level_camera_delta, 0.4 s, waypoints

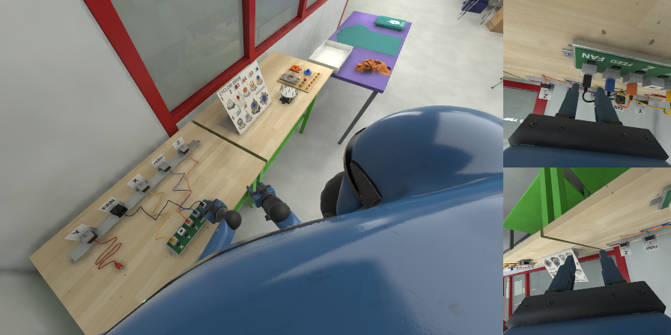R 11 723 327, -40 57 72, -88 0 -48, 46. L -226 789 255, -67 59 44, -54 1 -84, 32. Base. Camera 867, 0 86 51, 100 0 0

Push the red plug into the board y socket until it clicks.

R499500499 L453458463488498480514 B500500499
